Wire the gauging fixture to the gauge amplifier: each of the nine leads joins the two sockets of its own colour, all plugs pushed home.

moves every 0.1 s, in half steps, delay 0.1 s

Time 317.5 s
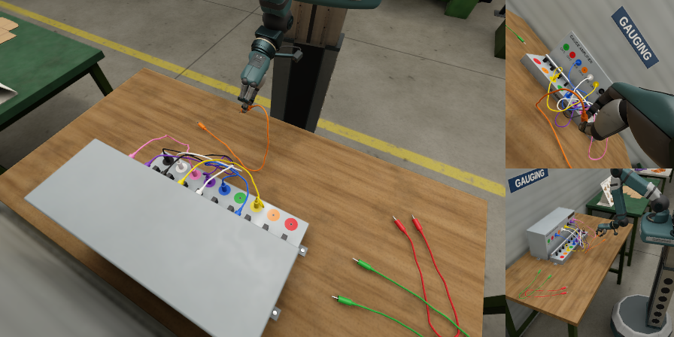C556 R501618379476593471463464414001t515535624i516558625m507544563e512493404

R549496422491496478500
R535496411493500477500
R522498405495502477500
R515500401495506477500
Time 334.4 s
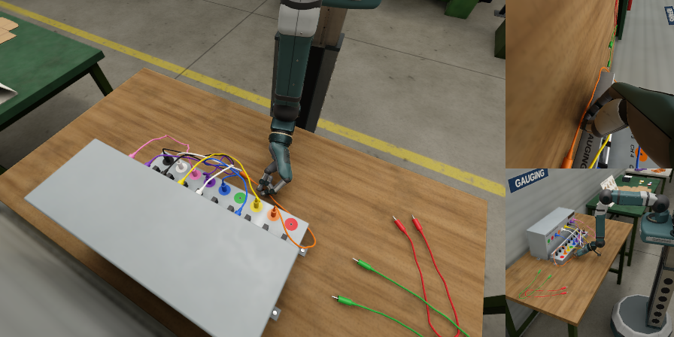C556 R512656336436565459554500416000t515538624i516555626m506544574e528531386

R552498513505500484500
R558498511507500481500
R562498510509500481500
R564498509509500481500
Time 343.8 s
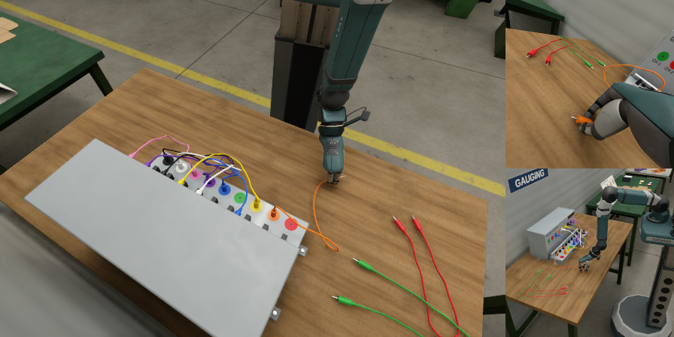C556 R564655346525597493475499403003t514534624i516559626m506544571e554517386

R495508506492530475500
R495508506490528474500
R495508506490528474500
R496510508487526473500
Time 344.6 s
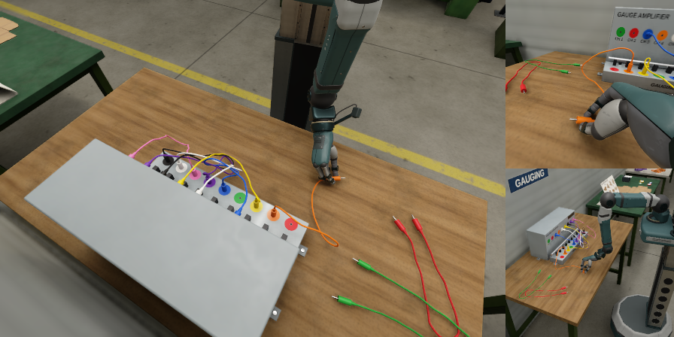C556 R563655347548581466443499418002t514535624i516560626m506544571e552527384

R498512507478520471500
R497512505476518472500
R497512505477514474500
R497508505486510483500
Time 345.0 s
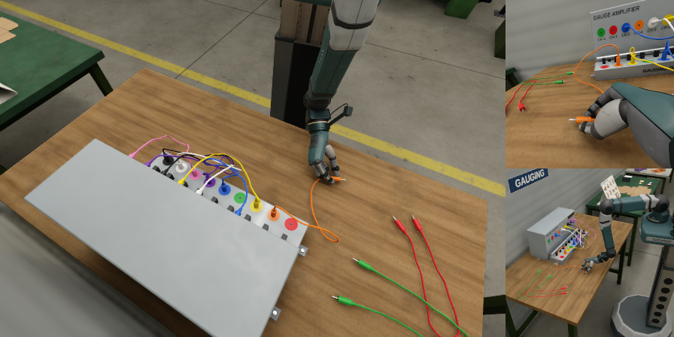C556 R563656347557561446432500427002t516535624i516560627m506544571e552538384

R499506503494504494500
hold
hold
R498504501
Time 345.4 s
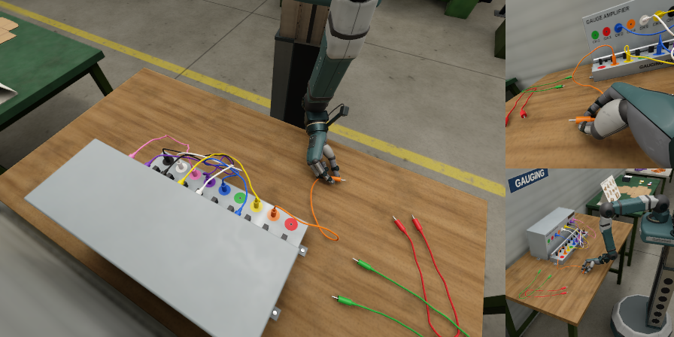C556 R563656347559556442430499429002t516535624i516560627m506544571e552543384

Rt500504500i500493498m500500499
Rt500508498i501489496m500500498
Rt501512496i502485494m500500497
R498496501t501513495i503484494m500500497
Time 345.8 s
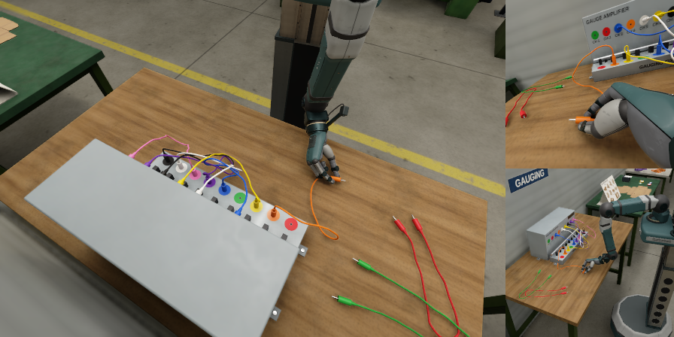C556 R563656347559556441430499429002t516535625i516559626m506544570e552543384

R496484499502502499500i502486495m500500497
R491466497503504495500t500512496i501488496m500500497
R488454495506506492500t500508498i501492498m500500497
R486444494509510489500t499506498i501493498m500500497
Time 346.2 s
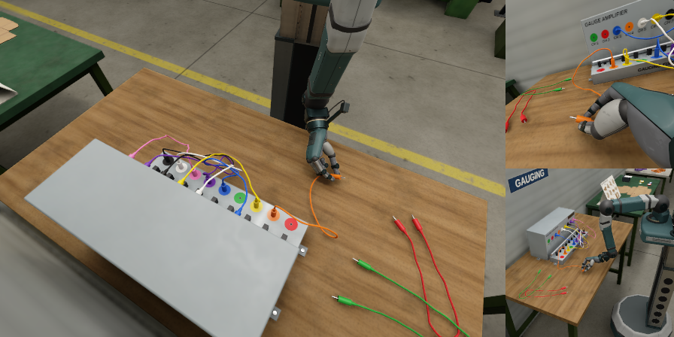C556 R562651347559556441428502430001t516535624i516559626m506544566e551539384

R483438493510512484500m500500499
R479434492511516482500
R474430491513518481500t500507498
R467426489514520479500
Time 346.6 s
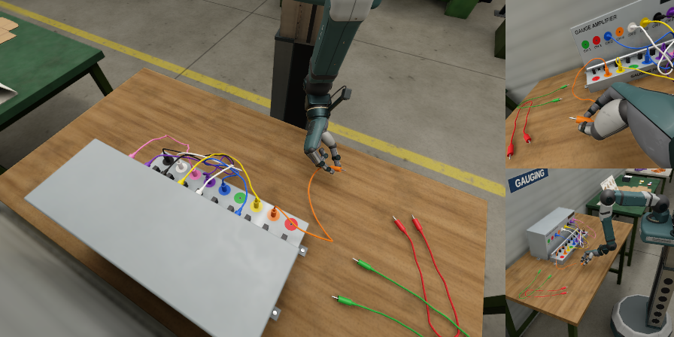C556 R558639345559553440423515438002t515534624i516559626m506544565e549524385

R462422487514522479500
R462420487512522479500t500508498
R462420487513522481500
R460424485513522481500t500507498
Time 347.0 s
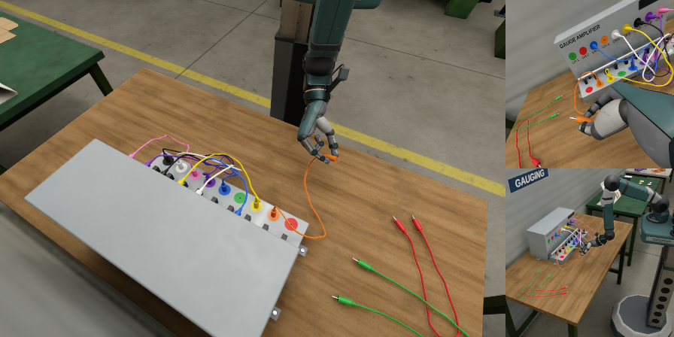C556 R551622343557551436418532452002t515534624i516559626m506544565e545503390

R455430485513524481500t500508498
R448442483512526479500t500507498
R441456481510528480500
R431472476511530482500t500508498
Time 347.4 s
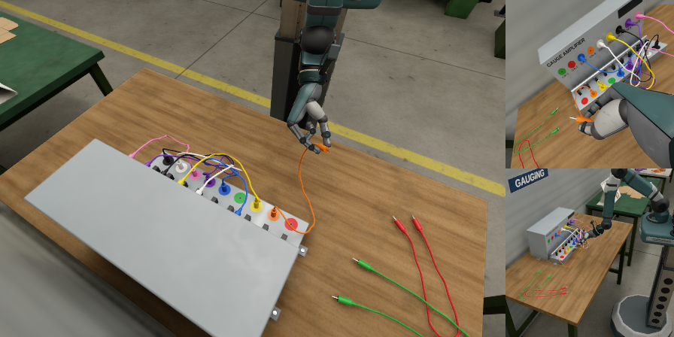C556 R541609339552549430417548471002t515534624i516559626m506544565e540486400

R422486472511532482500t500509497i501491497
R418496472511532482500t500508498i501492498
R416500472511532482500t500509497i501491497m500500499
R413500471509534482500t501510497i502490497
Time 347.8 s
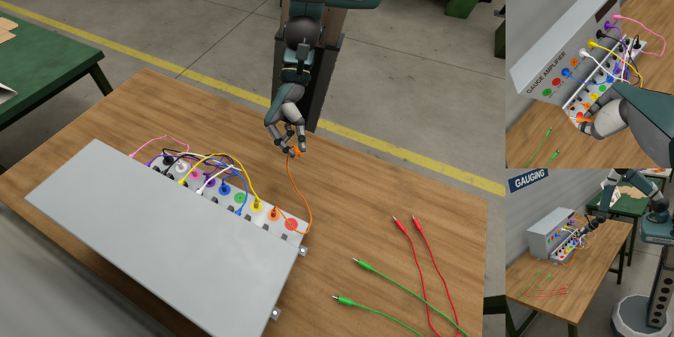C556 R526606333543548423420560493002t515535624i516559626m506544565e534482404

R413500471509534482500t501511497i502488496
R413500471509532482500t500513496i502487495m500501499
R413500471509532482500t500514496i502486495
R418502472509532482500
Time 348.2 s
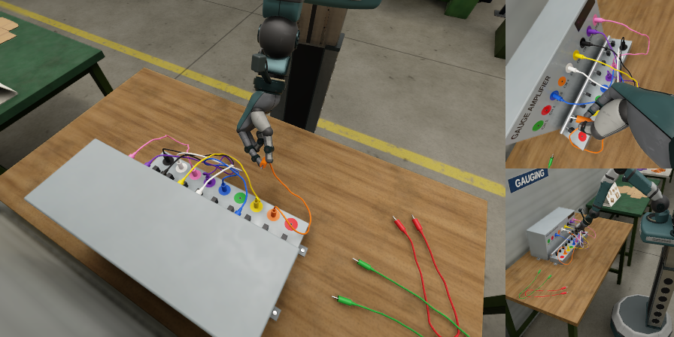C556 R508606327530548418430570515002t515535624i516558626m506545564e528483405

R424508472509530482500
R436516470507528483500
R448528468508526485500
R463536470507520487500
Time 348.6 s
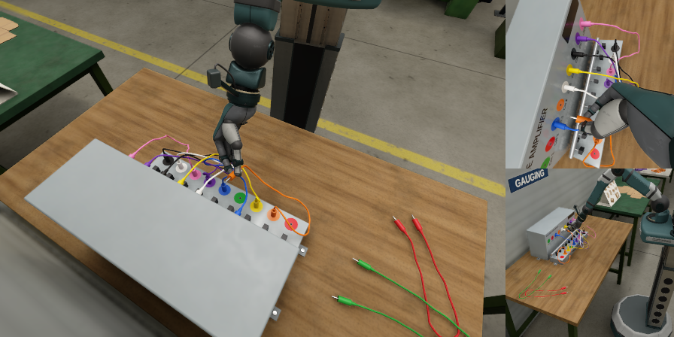C556 R494609320518550416445576533002t515535624i516558626m506545563e522488403

R474538470505516490500
R484534476504510492500t500512496i502488496m500500499
R488524483501506496500t500508498i501492498
R493514492t500506498m500499500
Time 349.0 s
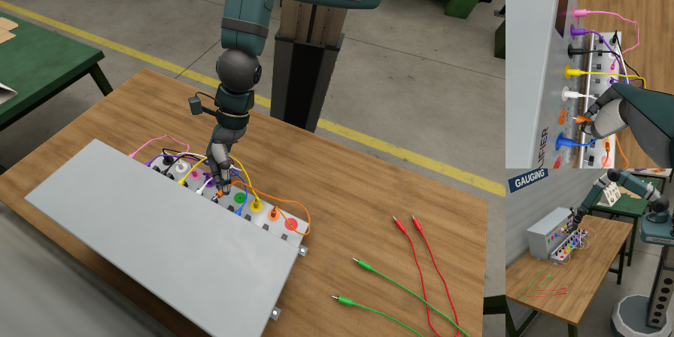C556 R489616314513552416454578541002t515535624i516558626m506545563e519497399

Rm500499502
R500500500500500500500t500507498
hold
hold
R499500496510494499500
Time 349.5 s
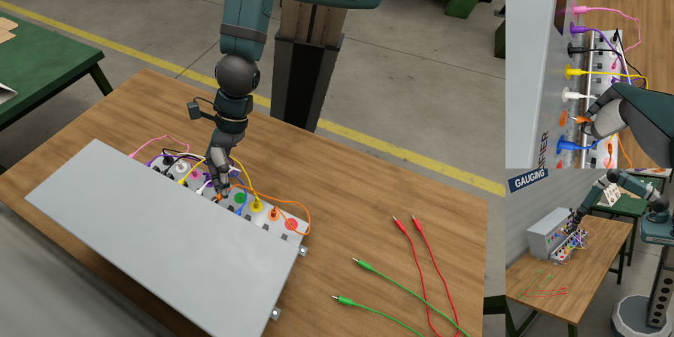C556 R488617314513552416454579542002t515534625i516558626m506544564e518499398

R498500494520488498500
R495498491525484498500
R495500491524484497500
R498500492524484497500
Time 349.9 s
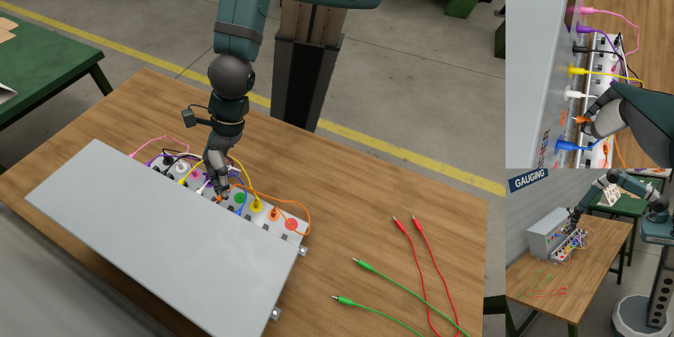C556 R488617313519561423452574547002t515534625i516558626m506544564e518501397

R498500492522484495500
R499500496514490498500
hold
Rm500500501
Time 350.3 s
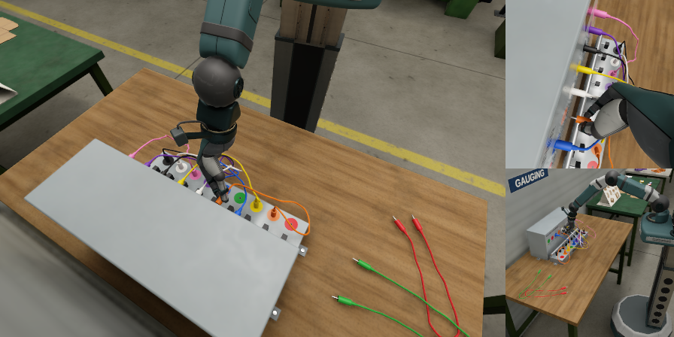C556 R488618312528571435449568552002t515534625i516558626m506544564e517505396

R500500500
hold
R496498495502498499500
R494498494504496499500
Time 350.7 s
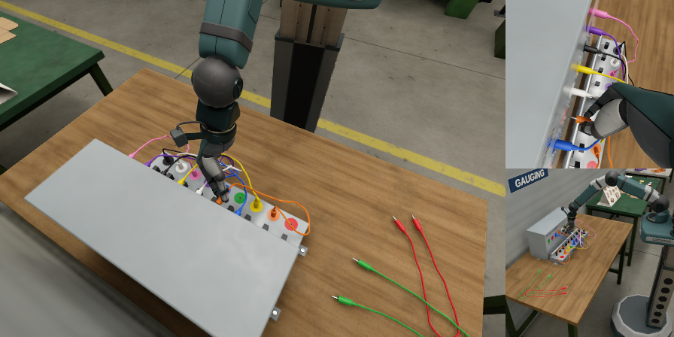C556 R488618312528571435449568552002t515534625i516558626m506544565e517505396

R493498492502496499500
R493500492
R495498491
R496500493500500500500
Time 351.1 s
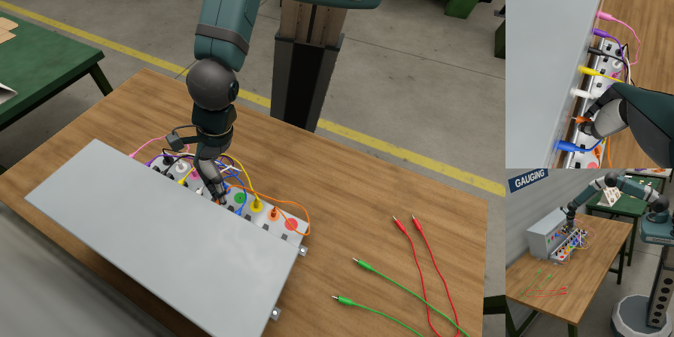C556 R487618311529572437448567552002t515534625i516558626m506544565e516507395

hold
R499500498
hold
hold
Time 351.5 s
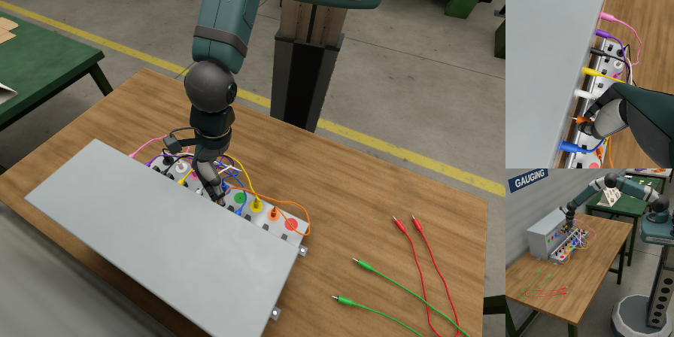C556 R486618310529572437448567552002t515534625i516558626m506544565e516508395

R500500500492508501500t501509498i502491497
R501502502484516503500t501510498i502490497m500500499
R503502503480520502500t501510497
R503502503479520500500m500500498
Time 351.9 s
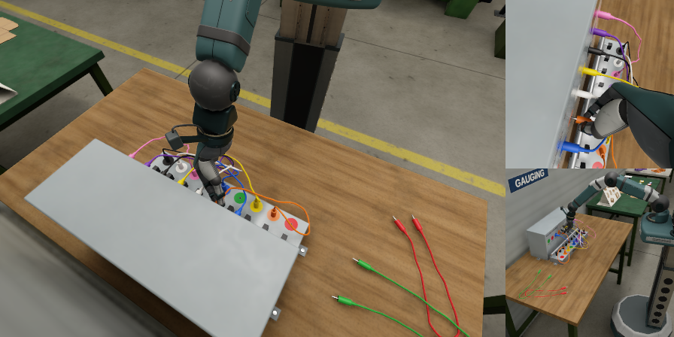C556 R486618310525568432450570551002t515535625i516558626m506544565e517506395

R503502501479520500500t501510497i501489497
R501502502481520500500
R499500498487512500500
R496500493
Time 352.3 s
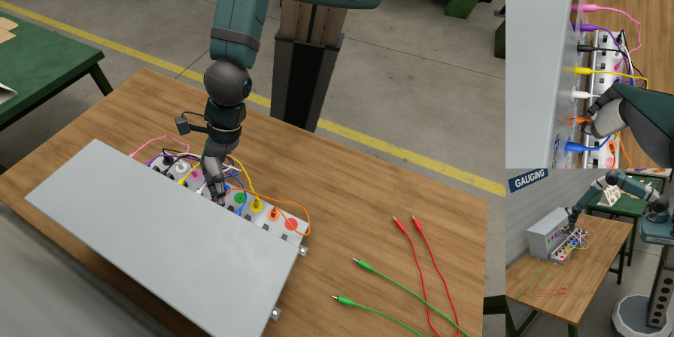C556 R486618310514558420457577547002t515535625i516559626m507544563e518503396

R494498489t501511497i502487496m500501499
R494496487t502513496i503485495
R494496489t503515496i503483494
Rt503516495i503481493
